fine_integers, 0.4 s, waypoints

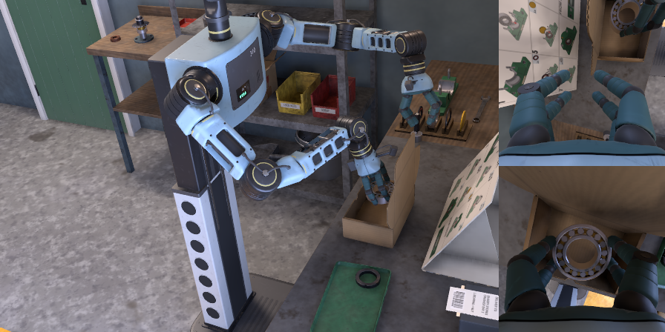R 501 11 115, 33 10 -94, 30 -96 0, 70, tips 19 -43 131, 19 43 131, -19 44 131, -19 -44 131. L 575 176 261, 25 -31 -92, -97 -5 -25, 33, tips 19 25 131, 19 -24 131, -19 -24 131, -19 25 131. Base. Camera 908 -1331 1160, -44 71 -55, 88 45 -13
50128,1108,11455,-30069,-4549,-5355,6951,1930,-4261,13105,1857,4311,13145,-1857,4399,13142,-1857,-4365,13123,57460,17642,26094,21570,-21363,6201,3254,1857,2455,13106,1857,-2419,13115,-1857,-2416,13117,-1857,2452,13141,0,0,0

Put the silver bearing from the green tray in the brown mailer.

50050,1184,5505,-30083,-4548,-5332,5486,1866,-1178,12537,1957,-589,11645,-1757,-601,11642,-1757,635,11623,57421,17653,26112,21575,-21372,6192,3267,1857,2450,13025,1857,-2408,13121,-1857,-2404,13123,-1857,2441,13147,6,-13,0
